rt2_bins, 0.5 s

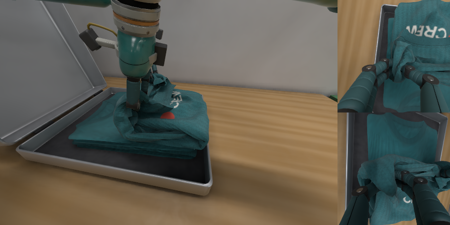R 433 120 128, 26 24 -94, 95 11 29, 6, tips 0 -17 145, 12 6 147, -12 6 147. L 618 132 123, 5 -30 -95, -100 -4 -4, 2, tips 0 20 144, 12 1 144, -12 0 146. Base. Head 8 34. Camera 196 12 261, 82 12 -56, 14 -99 0

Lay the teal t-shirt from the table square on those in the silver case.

0 130 130 135 111 117 182 255 128 128 128 128 128 128 128 128 128 128 128 134 123 130 128 254 128 128 128 128 128 128 128 128 128 128 128 128 128 128
